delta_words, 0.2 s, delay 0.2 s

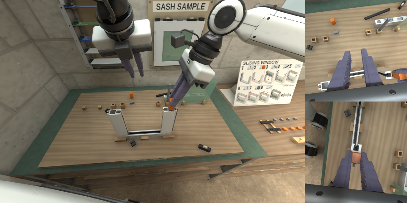R 76 287 284, -30 95 -1, -5 -1 100, 18. L -57 207 346, 8 90 43, 99 -11 4, 23. Base. Head 10 46. Camera 569, 0 72 70, 100 0 0

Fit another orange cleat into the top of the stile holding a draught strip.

R down 9 tipaway 0 close 18 B500500500 E499500
